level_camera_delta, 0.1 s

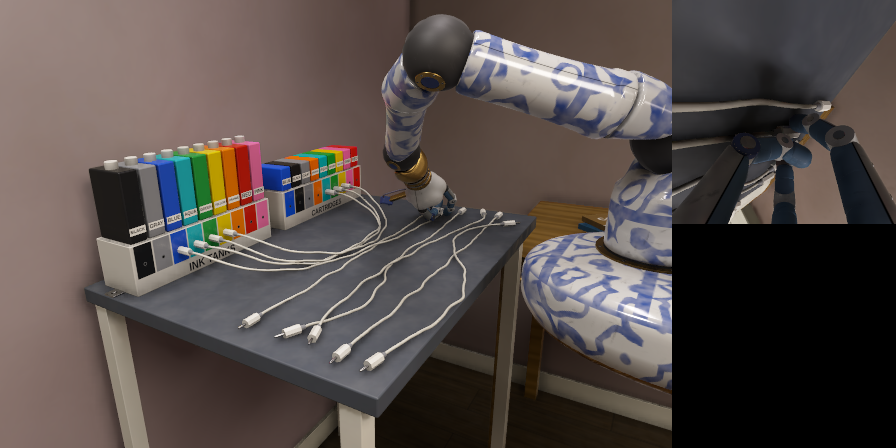R 232 343 1112, 43 69 58, 41 -72 56, 15, tips 0 18 119, 13 8 149, -12 8 149. Base. Camera 352, -1 31 95, 100 4 0

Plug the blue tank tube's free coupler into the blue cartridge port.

R500504500500500500491t500511488i488493494m512492493 B500500500
